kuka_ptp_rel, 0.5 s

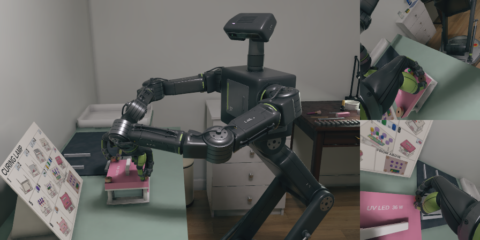R joints 84 19 -88 84 48 -99 104, 583 -110 109, 1 0 -100, 74 -68 1, 19, tips 15 29 125, 23 62 125, 7 64 126, -10 41 58, -22 41 52. L joints 76 19 -69 57 108 -100 -92, 510 83 108, -1 -1 -100, 68 74 -1, 19, tips 17 -29 124, 23 -61 125, 6 -63 125, -10 -41 57, -22 -41 52. Torso joints 384. Base. Camera 782 1142 661, -34 -89 -31, -93 36 -2

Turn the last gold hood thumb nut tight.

R: PTP_REL {A1 0.50, A2 13.54, A3 -0.94, A4 10.78, A5 2.95, A6 27.90, A7 -36.35}
R: GRIP(31.9)
R: SET_thumb({thumb_x -0.6, thumb_y -5.5, thumb_z 0.0})
R: SET_index({index_x 0.1, index_y 7.3, index_z 0.2})
R: SET_middle({middle_x 0.1, middle_y 6.3, middle_z -0.3})
R: SET_ring({ring_x 0.1, ring_y -1.0, ring_z 4.0})
R: SET_little({little_x 0.7, little_y -1.1, little_z 5.7})
L: PTP_REL {A1 -4.32, A2 14.85, A3 0.24, A4 25.05, A5 -7.55, A6 27.07, A7 44.65}
L: GRIP(32.2)
L: SET_thumb({thumb_x -1.0, thumb_y 7.3, thumb_z 0.6})
L: SET_index({index_x 0.0, index_y -6.8, index_z 1.0})
L: SET_middle({middle_x 0.0, middle_y -4.3, middle_z 0.2})
L: SET_ring({ring_x -0.7, ring_y 0.7, ring_z 4.5})
L: SET_little({little_x 0.6, little_y 1.4, little_z 4.7})
